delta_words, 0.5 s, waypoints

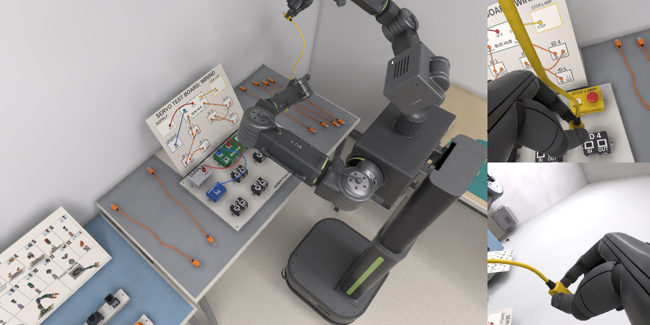R 136 685 1018, -65 73 -21, -52 -62 -59, 2, tips 13 28 105, 13 47 106, 6 38 53, -8 36 47, -18 35 43. L 144 1040 948, 27 93 23, 91 -17 -38, 2, tips 17 -28 104, 13 -48 105, 6 -38 53, -8 -35 48, -18 -35 43. Base. Camera 2067, -1 84 55, 100 2 0

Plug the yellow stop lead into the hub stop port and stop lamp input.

R right 42 down 76 away 57 tipaway 5 ccw 1 tipright 10 close 2t503521492i504481491m500500500r500500500l500500500 L left 98 up 78 near 47 tipaway 3 cw 2 tipleft 4 close 2t499482493i504519491r500499499l501501501 B500500500
